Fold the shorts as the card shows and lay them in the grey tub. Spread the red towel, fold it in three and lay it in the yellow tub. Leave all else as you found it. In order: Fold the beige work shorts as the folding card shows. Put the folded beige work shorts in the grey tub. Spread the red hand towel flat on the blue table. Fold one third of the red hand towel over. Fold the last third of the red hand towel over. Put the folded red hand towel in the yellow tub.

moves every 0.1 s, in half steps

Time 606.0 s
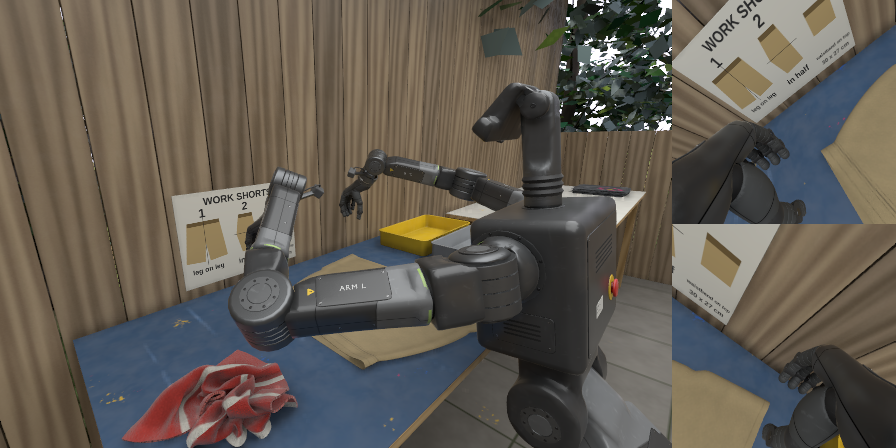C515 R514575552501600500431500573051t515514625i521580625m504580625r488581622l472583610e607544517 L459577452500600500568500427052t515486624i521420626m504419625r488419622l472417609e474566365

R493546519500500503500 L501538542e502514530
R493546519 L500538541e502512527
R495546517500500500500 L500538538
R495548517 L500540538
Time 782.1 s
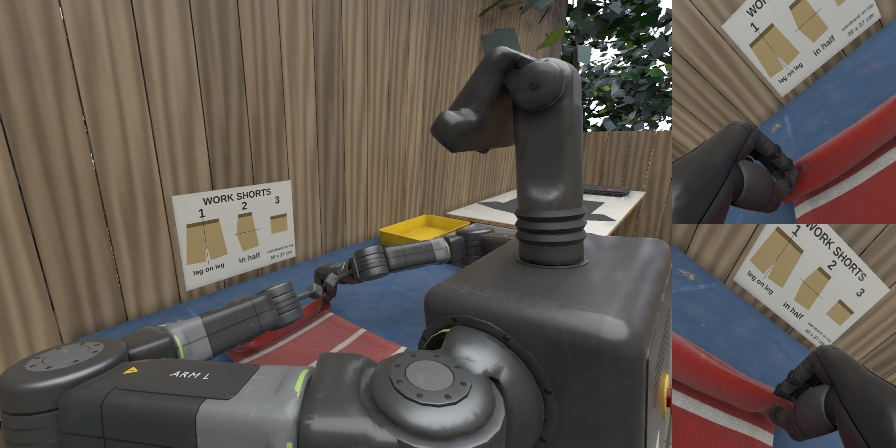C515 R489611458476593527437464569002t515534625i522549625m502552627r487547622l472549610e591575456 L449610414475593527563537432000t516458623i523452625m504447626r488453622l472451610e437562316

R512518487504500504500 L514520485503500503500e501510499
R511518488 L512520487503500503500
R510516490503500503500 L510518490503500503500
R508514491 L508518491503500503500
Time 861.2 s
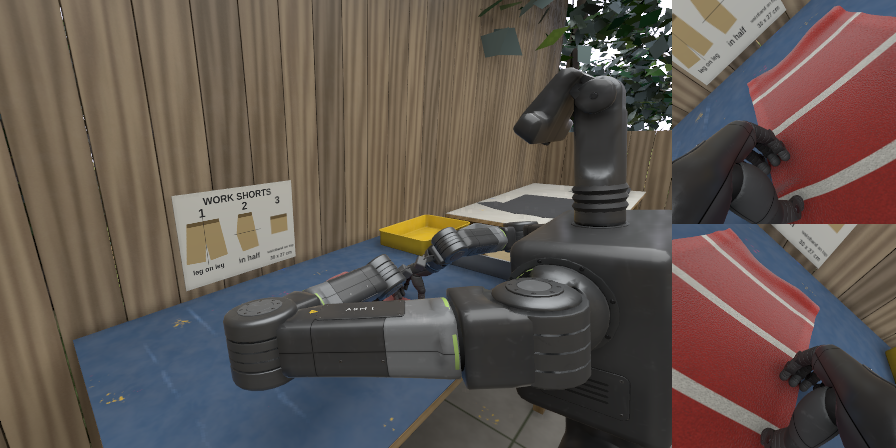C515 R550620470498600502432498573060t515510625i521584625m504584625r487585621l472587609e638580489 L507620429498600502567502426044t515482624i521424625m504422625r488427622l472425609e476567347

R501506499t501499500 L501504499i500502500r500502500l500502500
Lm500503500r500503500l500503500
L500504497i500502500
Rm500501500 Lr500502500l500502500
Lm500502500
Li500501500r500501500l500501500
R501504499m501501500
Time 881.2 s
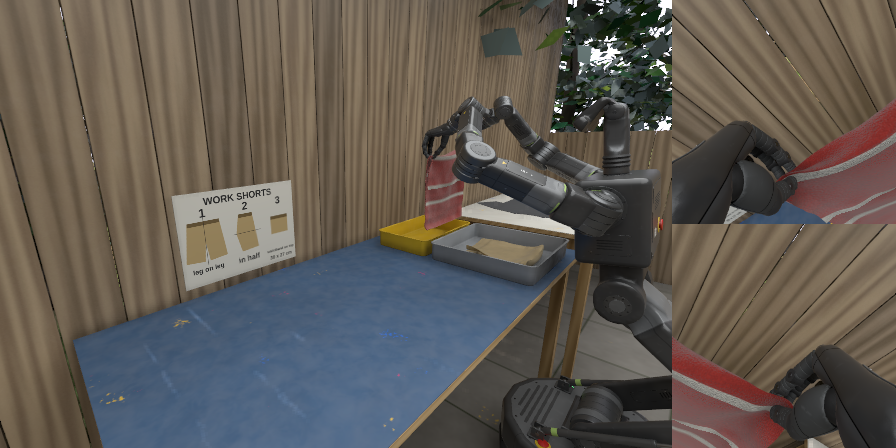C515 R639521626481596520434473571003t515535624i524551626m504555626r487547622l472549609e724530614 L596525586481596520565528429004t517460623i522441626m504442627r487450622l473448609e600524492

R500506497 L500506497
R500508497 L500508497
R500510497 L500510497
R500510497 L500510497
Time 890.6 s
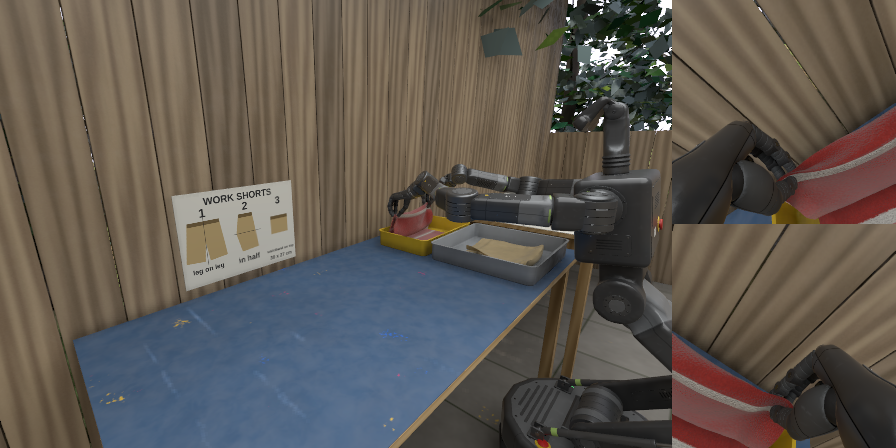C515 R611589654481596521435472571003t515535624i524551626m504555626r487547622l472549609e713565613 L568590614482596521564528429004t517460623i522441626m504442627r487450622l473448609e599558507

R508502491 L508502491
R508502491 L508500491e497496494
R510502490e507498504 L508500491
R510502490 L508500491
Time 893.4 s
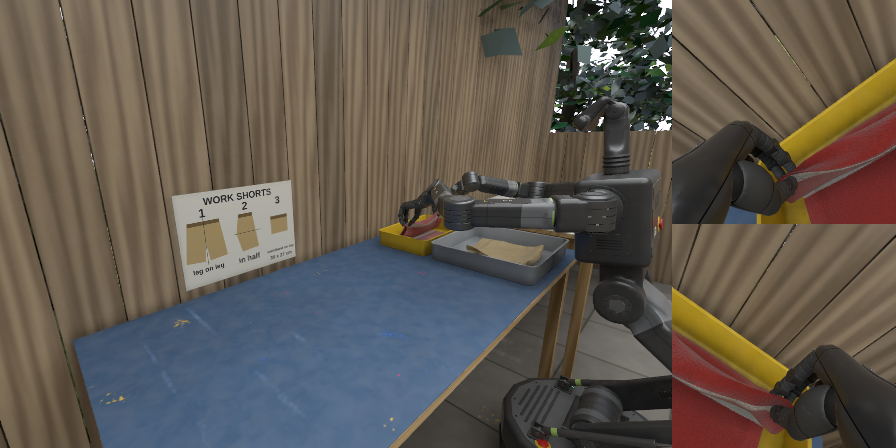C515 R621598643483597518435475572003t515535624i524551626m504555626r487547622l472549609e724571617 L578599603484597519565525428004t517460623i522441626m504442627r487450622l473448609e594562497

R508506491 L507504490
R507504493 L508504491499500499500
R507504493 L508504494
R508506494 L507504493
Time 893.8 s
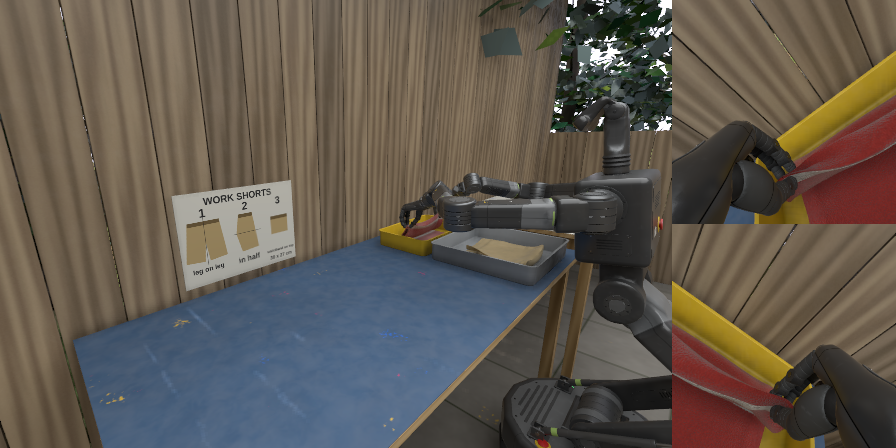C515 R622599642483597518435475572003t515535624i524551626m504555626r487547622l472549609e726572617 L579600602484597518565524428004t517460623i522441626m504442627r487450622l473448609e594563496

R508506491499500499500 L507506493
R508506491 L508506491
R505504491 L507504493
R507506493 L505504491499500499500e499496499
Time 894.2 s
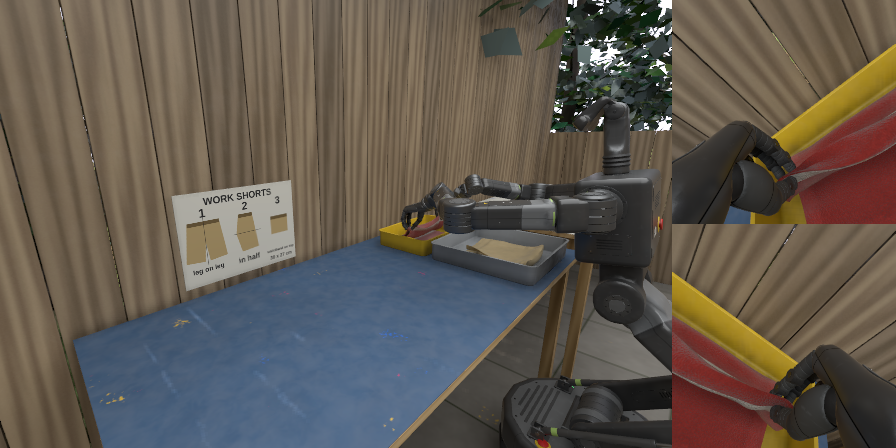C515 R624601640484597517435476572003t515535624i524551626m504555626r487547622l472549609e727573617 L580602601484597518565524428004t517460623i522441626m504442627r487450622l473448609e593564495

R507504493 L505506491
R507506493499500499500 L507506493
R506506494e501496501 L507506493
R507506493 L507506493
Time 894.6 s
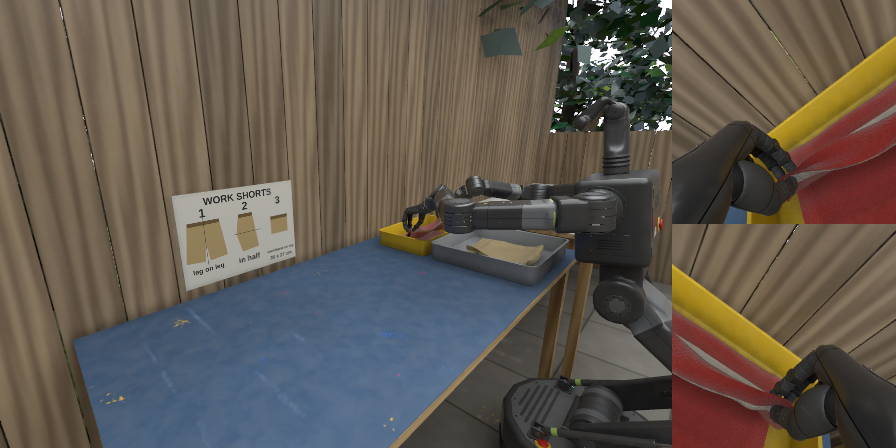C515 R625603639484597517435477572003t515535624i524551626m504555626r487547622l472549609e728574618 L582604599485597518565523428004t517460623i522442626m504442627r487450622l473448609e593563494

R507504493 L507506493499500499500
R507506493 L507506493
R506506494499500499500 L506506494
R506508494 L506506494
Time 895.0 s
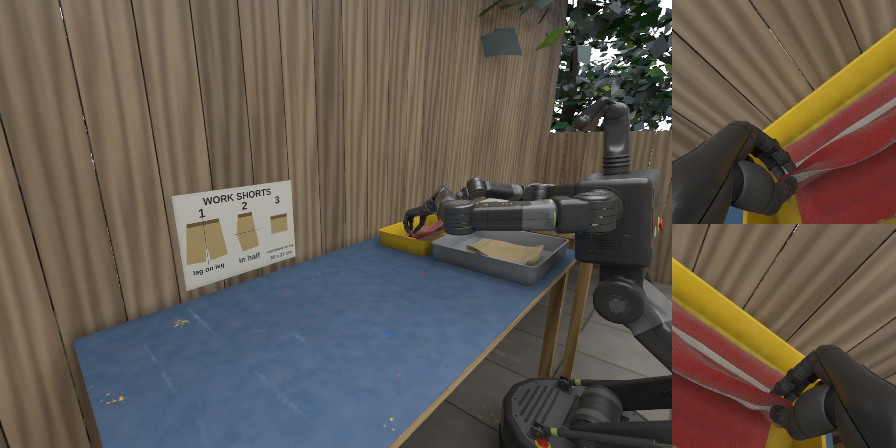C515 R626605638484597516435477572003t515535624i524551626m504555626r487548622l472549609e729574618 L583605598485597517565522428004t517460623i522442626m504442627r487450622l473448609e593564493

R504508493 L506506494
R507506493 L506506494499500499500
R507506493 L506506494
R506506494499500499500 L506506494m500510495
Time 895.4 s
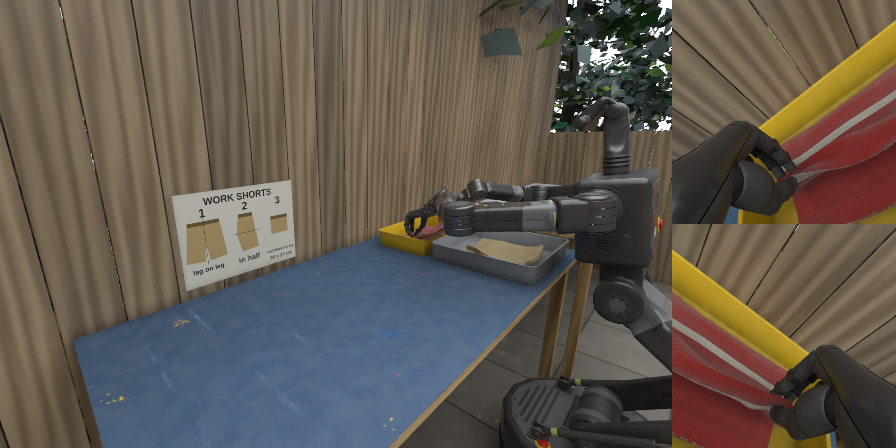C515 R627607637485597516434478572003t515535624i524551626m504555626r487548622l472549609e730575618 L584607597486598516566521428004t517460623i522442626m504442627r487450622l473448609e593565492

R506508494 L505506491
R506506494 L505506491499500499500
R506508494 L506508494
R506508494499500499500 L506508494t501478491
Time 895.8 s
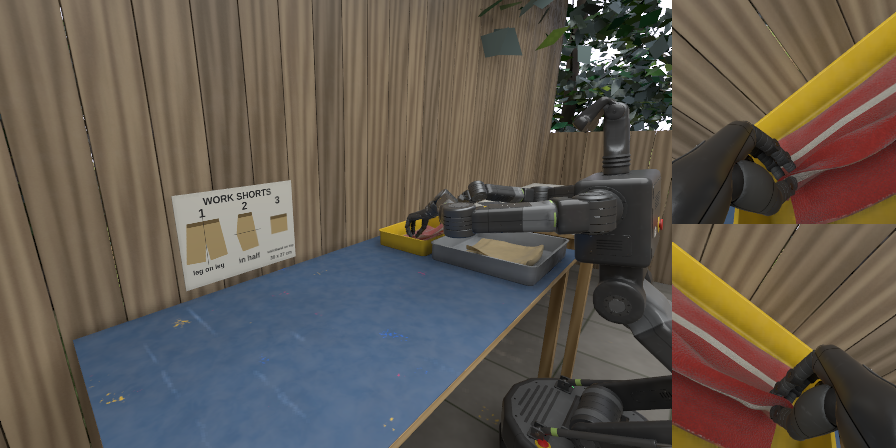C515 R628609636485598515434479572003t515535624i524551626m504555626r487548622l472549609e730576618 L585609596487598516566520427004t517460623i522442626m503442626r487450622l473448609e593566492

R506508494 L506508494
R506506494 L506506494i498517493
R506508494 L507506496l500501500
R506508494 L504508496499500499500m501511495
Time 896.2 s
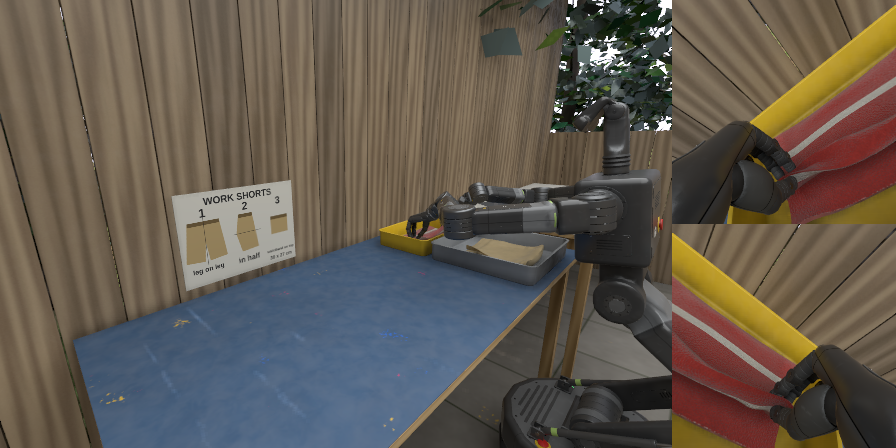C515 R629611635486598515434480572003t515535624i524551626m504555626r487548622l472549609e731577618 L586611595487598516566520427003t517460623i522441627m503442626r487450622l473448609e592567491

R506506494499500499500 L504508496
R504506496 L506506494
R504508496t503528489 L506506494i498518493
R504508496 L504506496
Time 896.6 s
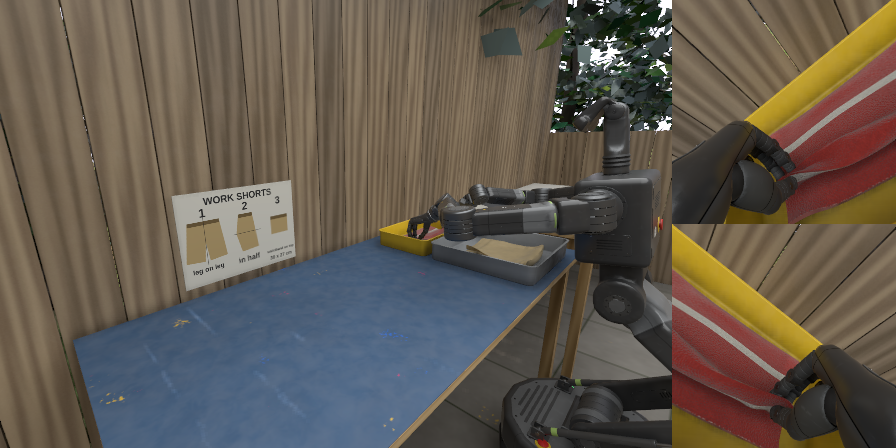C515 R629613634487598514434481573003t515535624i524551626m504555626r487548622l472549609e731578617 L586613594488598515566519427003t516460623i521441627m503442626r487450622l473449609e592568490

R504504496 L504506496
R504502496 L503504497499500499500r500501500
hold
R501500499 L501498499
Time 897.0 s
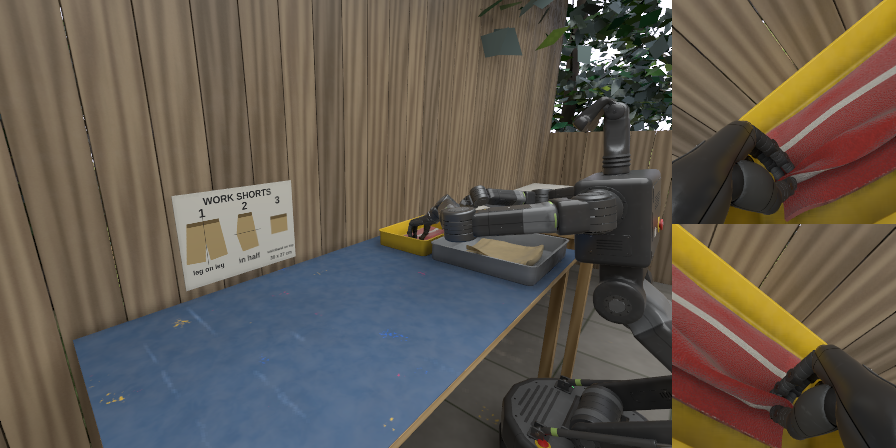C515 R630614633487598514434481573003t515535625i524551626m504555626r487548622l472549609e732579617 L587615594488598514566518427003t516460623i520441627m503442626r487450622l473449609e593569490

hold
hold
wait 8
R503498497 L503498497
R507500493 L506500494
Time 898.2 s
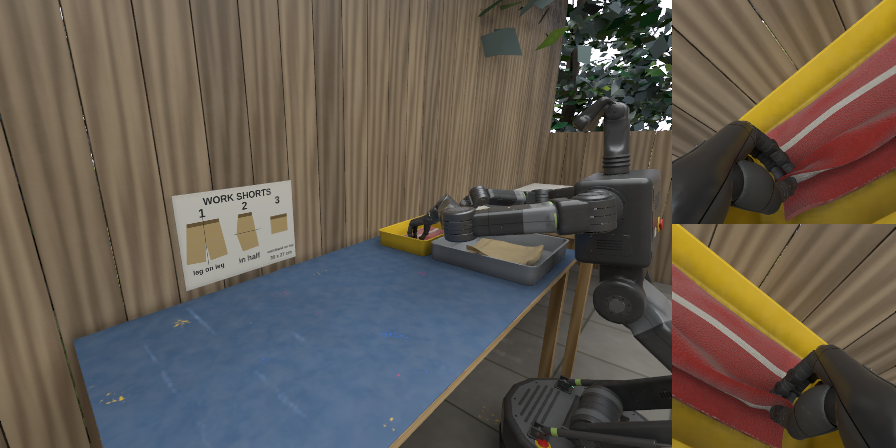C515 R630614633487598514434481573003t515535625i524551626m504555626r487548622l472549609e732579617 L587615594488598514566518427003t516460623i520441627m503442626r487450622l473449609e592569490

R508500491 L507500490
R510500490 L507500490500498503500
R510500490 L507500490
R508502491500500497500 L508500491e497496497
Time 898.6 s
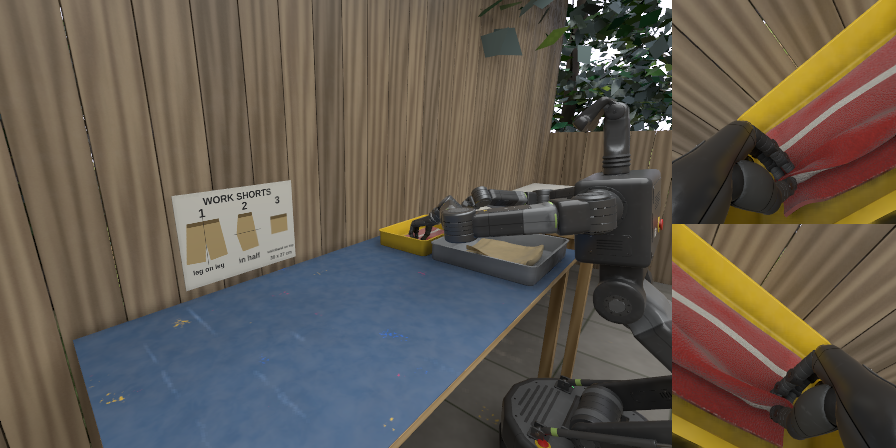C515 R632615631487598514434481573003t515535625i524551626m504555626r487548622l472549609e733580617 L588615592487598514566519428003t516460623i520441627m503442626r487450622l473449609e592570489

R507500493 L507500493e497494497
R503498494500500500500 L504498496
hold
hold
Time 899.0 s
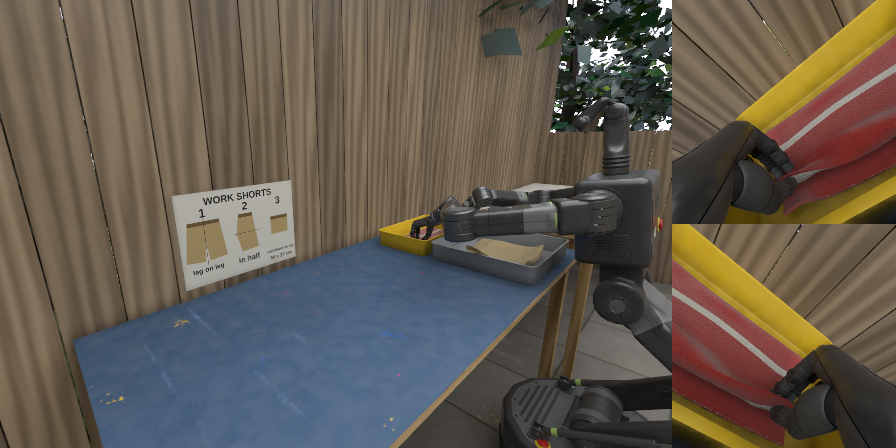C515 R632615631487598514434481573003t515535625i524551626m504555626r487548622l472549609e734580618 L589616591487598514566519428003t516460623i520441627m503442626r487450622l473449609e592569489

hold
hold
hold
R503500500
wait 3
Rt503526490i495485494m501491496r500501500l500501500 Lt502480492i500516494m501509496r500499500l500499500
Rt502513495i497496498m501500498r500508500l499509501 Lt500493497i500507497m501501498r500492500l499493501
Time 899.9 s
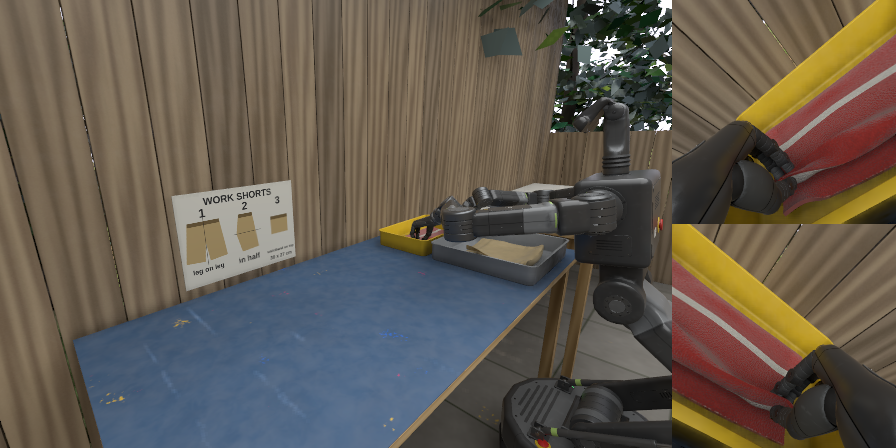C515 R632616631487598514434481573003t514535625i523552626m504555626r487548622l472549609e734580618 L589616591487598514566519428003t516460623i520441627m503442626r487450622l473449609e592569489

R503496497499500499500t501496499i499511500m500510499r500515500l499516501 L503498497499500499500t499509501i501495499m501492499r500486500l499486501
R503496497497500497500t502489500i502517499m500512499r500517500l500517500 L504498496t499515501i500490499m501489499r500485500l500484500
R503496497497500497500t502487500i500514498m500513499r501511500l501515499 L504496496497500497500t499517501i500489499m501490499r501491499
R503494494497500497500i500511499m500507500r500509500e496488502 L503494494497500497500i500493500m500494500r500492499l501492499
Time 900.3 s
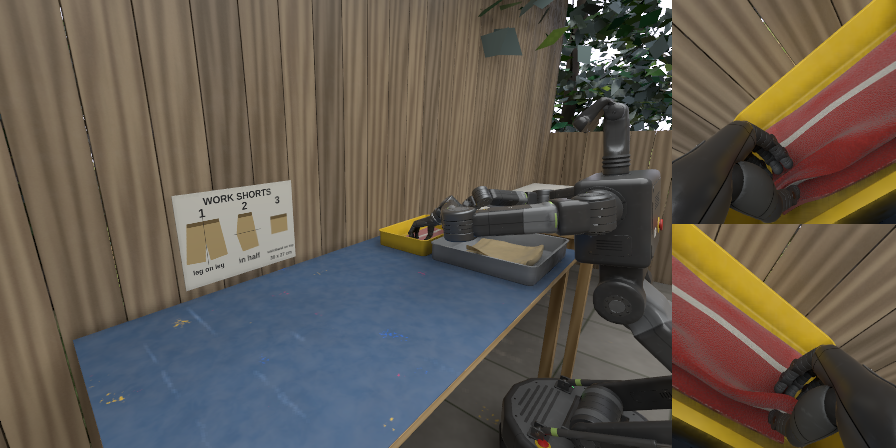C515 R633616630489599512434484573024t515527624i521566625m504567625r487565622l472567610e733580618 L589616591488599513566517427025t515473624i521433625m504432625r487435622l472433609e592568489

R503490494497500497500t500497500i500504500 L503492494497500497500t500504500i500498500m500499500
R504488496496500496500i500501501m500500501 L504490496496500496500l500497500
R503488497 L503488497496500496500t500499500
R501486499497500497500 L501486499497500497500
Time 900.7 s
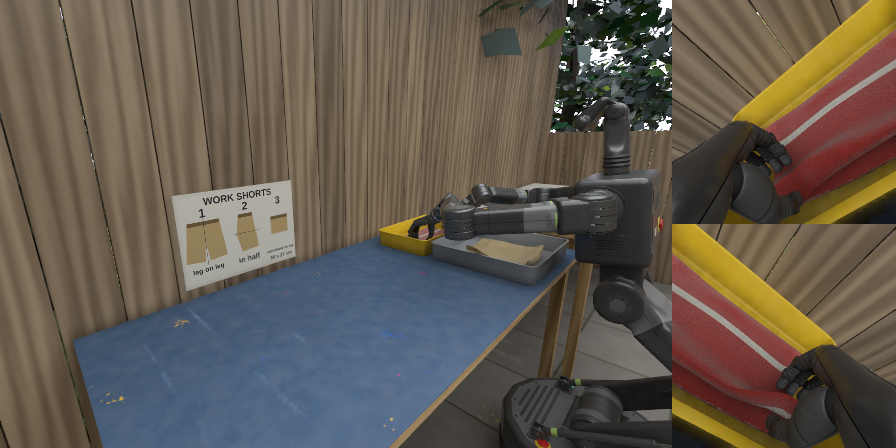C515 R633614630491599510433487573031t515524624i521570626m504570626r487570622l472572609e733577618 L590614590491599510567513427031t515477624i521431625m504431625r487430621l472428609e592567489

R501486499 L501486499
R501486496499500499500 L503486497499500499500
R501486496499500499500 L503486497497500497500
R501486499499500499500 L501486499
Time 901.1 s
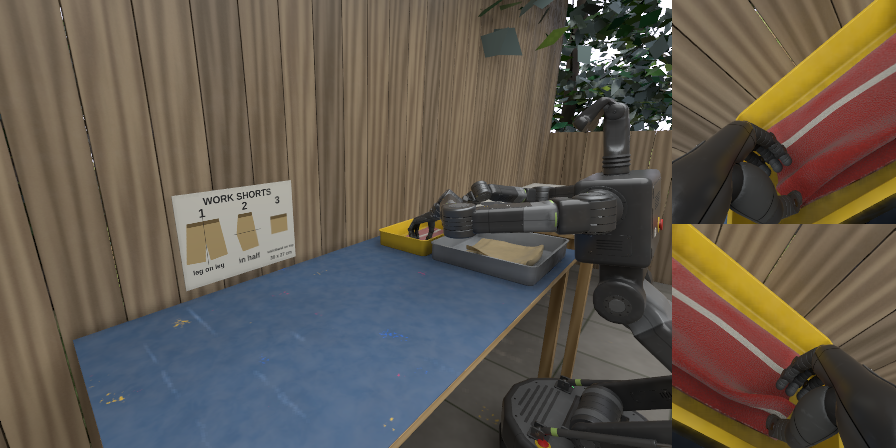C515 R634611629493599508433489574030t515524624i521569626m504570626r487570622l472572609e732576618 L590612590493599508567511427031t515476624i521431625m504431625r487430621l472428609e592566490

R501486499499500499500 L501486499
R501486499 L501486499
R501486499 L501486499499500499500
R501486499499500499500 L501486499
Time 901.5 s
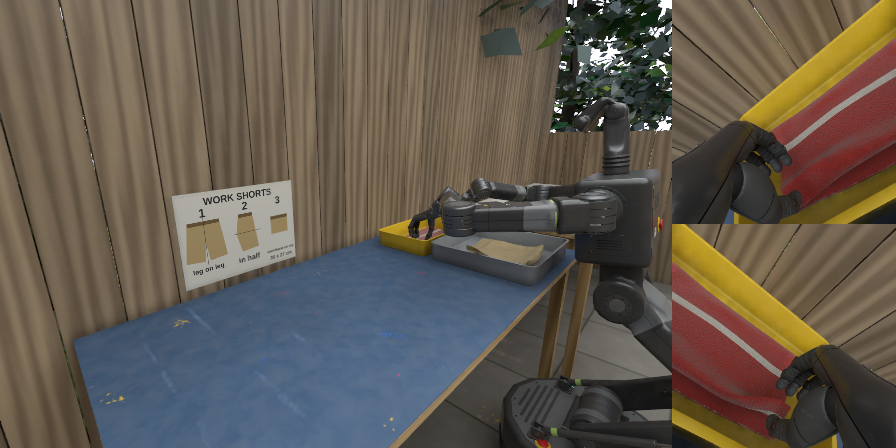C515 R634609629494600508433490574030t515524624i521569626m504570626r487570622l472572609e732575618 L590609590493600507567510427031t515476624i521431625m504431625r487430621l472428609e592564490

R501486499 L501486499
R501486499 L501486499
R501486499 L501486499499500499500
R501486499 L501486499
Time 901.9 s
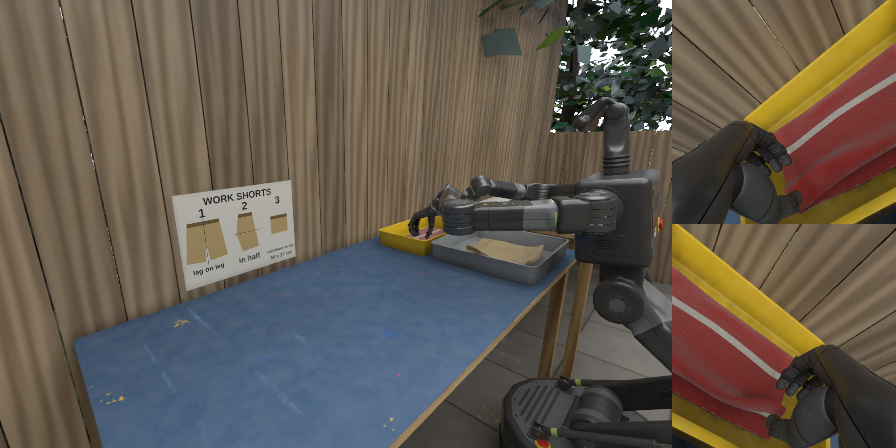C515 R634606629494600507433491574030t515524624i521569626m504570626r487570622l472572609e731574619 L590607590494600507567509426031t515476624i521431625m504431625r487430621l472428609e592563490

R501486499499500499500 L500486500
R501486499 L500486500
R500486500 L501486499
R500486500 L501486499499500499500
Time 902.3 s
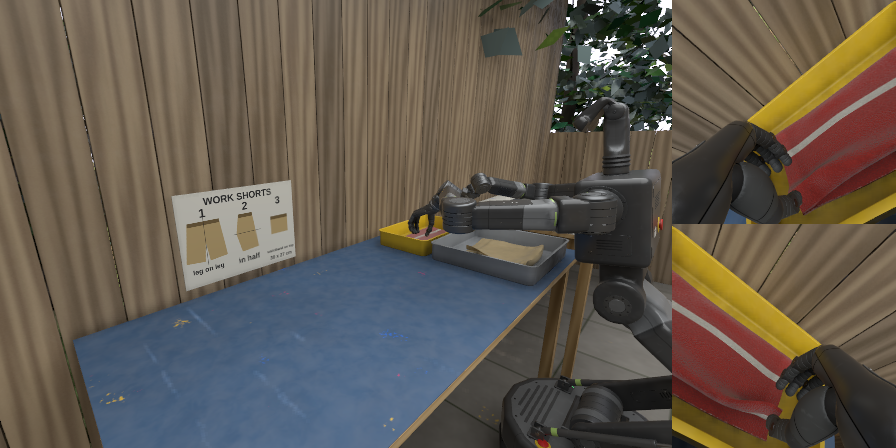C515 R634604629495600506433492574030t515524624i521569626m504570626r487570622l472572609e730572619 L590604590494600506567509426031t515476624i521431625m504431625r487430621l472428609e592562491

R501488499499500499500 L500486497
R501488499 L501488499
R501490499 L501490499
R501492499 L501492499
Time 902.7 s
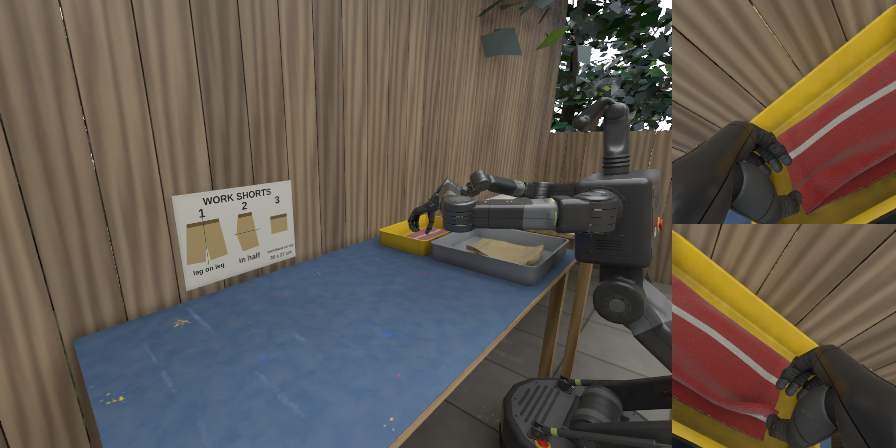C515 R634602629496600505433493574030t515524624i521569626m504570626r487570622l472572609e730571619 L590602590495600506567508426031t515476624i521431625m504431625r487430621l472428609e592561491

R501494499 L501494499
hold
hold
R504488498t500498500i500502500m500502500r500502500l500502500 L503488497499500499500t500502500i500497500m500497500r500497500l500497500
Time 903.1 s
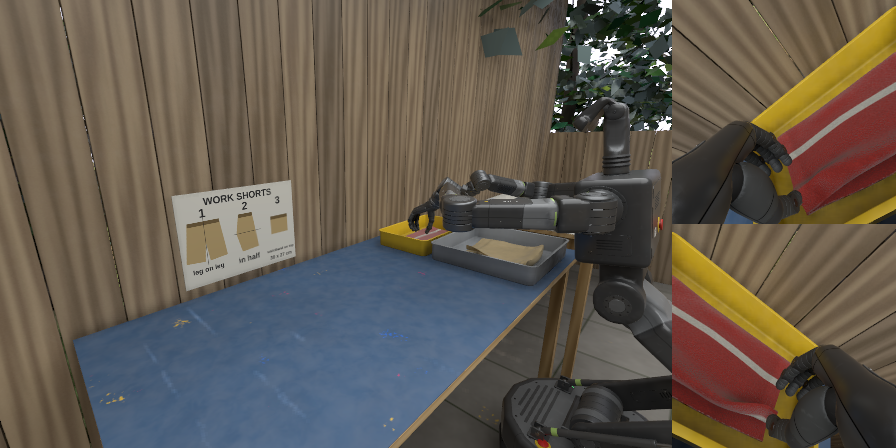C515 R634601629496600505433493574030t515524624i521569626m504570626r487570622l472572609e730571619 L590602590495600506567508426031t515476624i521431625m504431625r487430621l472428609e592561491

R507476498t500493500i500508500m500508500r500508500l500508500 L503476494t500508500i500492500m500491500r500492500l500491500
R511462500499500499500t500487500i500513500m500513500r501512500l501510500 L500460492499500499500t500513500i500487500m500486500r500487500l501489500e498476496
R514454500497500497500t500487500i500512500m500512500r500512499l501511500 L498452487t500512500i500488500m500488500r500488500l500489500
R516446501 L497446486497500497500l500493500
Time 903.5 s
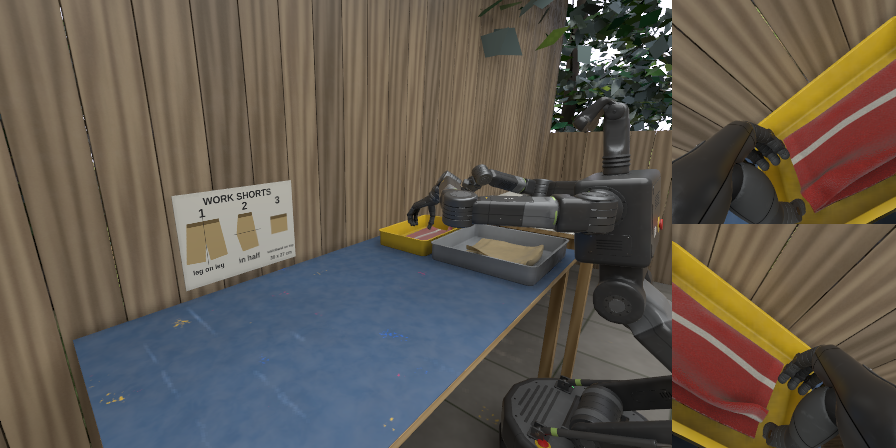C515 R635595630496600504433494574053t515513624i521581626m504581626r488581622l473582609e730568619 L590594588496600505567506426054t515487624i521419626m504418625r487418621l473417609e591557490

R517444502499500499500l500505500 L497446483
R517444505497500497500e504468504 L494442483497500497500
R519446507497500497500e504466504 L494444483
R521444507 L493442482499502499500
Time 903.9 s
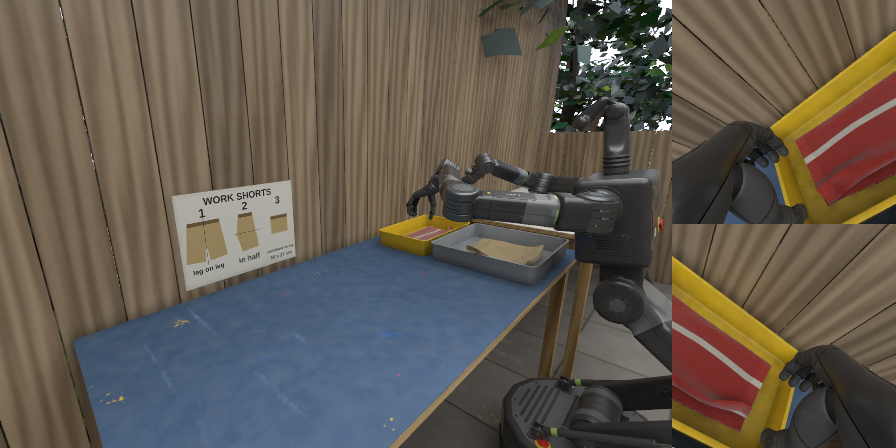C515 R639583631498600503433497574060t515509624i521584626m504584626r487584621l473587609e731561620 L589583585498600503567503426060t515490624i521416625m504416625r487415621l472413609e591551489

R523446508499500499500 L491446480497500497500
R524446509497500497500 L488448480
R523446511 L485448478499500499500
R523450511499500499500 L485450475e500476489
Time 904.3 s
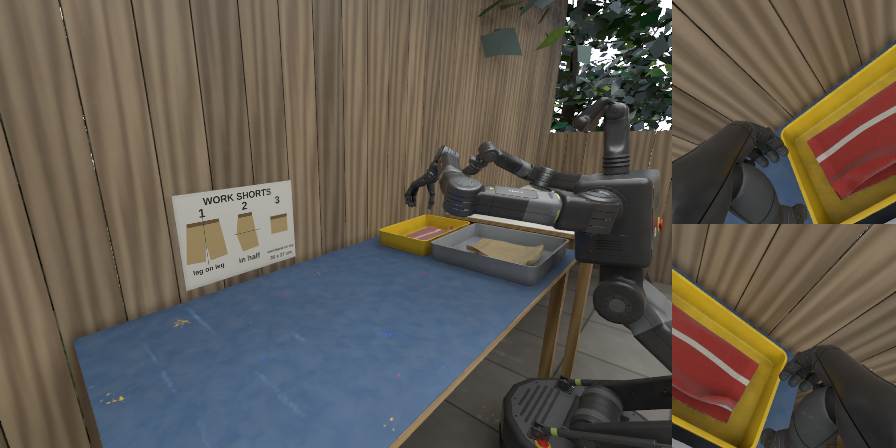C515 R644572633499600501433499574060t515509624i521584626m504584626r487584621l473587609e733556621 L586572581499600501567501426060t515490624i521416625m504416625r487415621l472413609e591547486

R523454511499500499500 L487452476499500499500e501474490
R520464511 L490462482e501480493
R514474508 L491474486499500499500
R507488504
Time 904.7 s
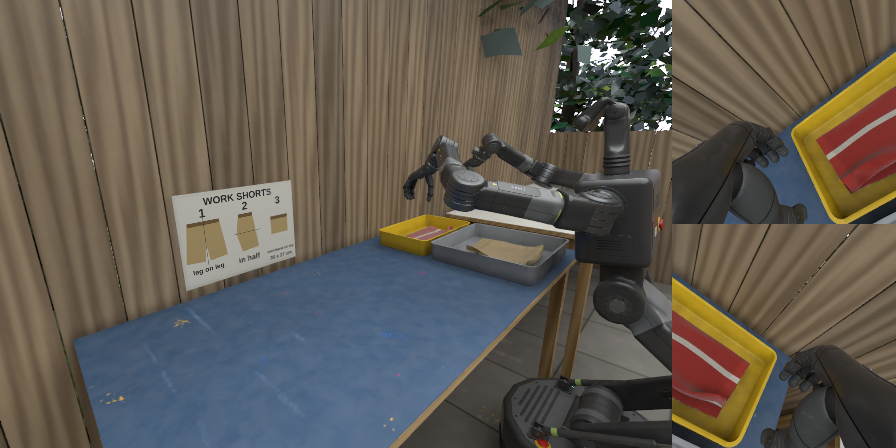C515 R647565635500600500433500574060t515509624i521584626m504584626r487584621l473587609e735553621 L584565577500600501567500426060t515490624i521416625m504416625r487415621l472413609e591543484

hold
L501498499
hold
Rt500504500i500498500m500497500r500497500l500497500
R500498497t500510500i500492500m500491500r500491500l500492500
